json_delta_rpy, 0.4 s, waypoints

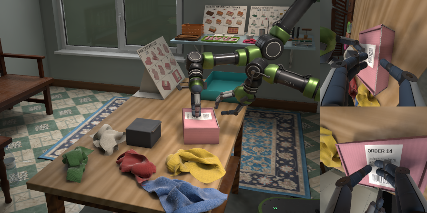R 562 26 871, -3 32 -95, 4 -95 -32, 7, tips 0 -13 145, 12 10 146, -12 12 146. L 459 13 889, 76 -23 -60, -63 -3 -78, 27, tips 0 23 145, 12 -21 146, -12 -21 147. Base. Camera 617 1442 1466, 7 -93 -37, -100 -6 -2

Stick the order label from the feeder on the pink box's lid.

{"right": {"position": {"x": 29.6, "y": 1.3, "z": -3.7}, "rotation": {"roll": -0.4, "pitch": -1.1, "yaw": 0.0}, "grip": 0.24, "thumb": {"thumb_x": 0.0, "thumb_y": -0.2, "thumb_z": 0.1}, "index": {"index_x": 0.0, "index_y": 31.9, "index_z": 6.7}, "middle": {"middle_x": 0.0, "middle_y": 16.9, "middle_z": 4.8}}, "left": {"position": {"x": -40.3, "y": 3.3, "z": 21.1}, "rotation": {"roll": 0.0, "pitch": 0.1, "yaw": 0.0}, "grip": 0.24, "thumb": {"thumb_x": 0.0, "thumb_y": 1.6, "thumb_z": -0.1}, "index": {"index_x": 0.0, "index_y": -1.9, "index_z": 0.0}, "middle": {"middle_x": 0.0, "middle_y": -1.9, "middle_z": 0.0}}, "base": {"forward": -0.4, "left": -0.1, "turn_left": 0.0}}
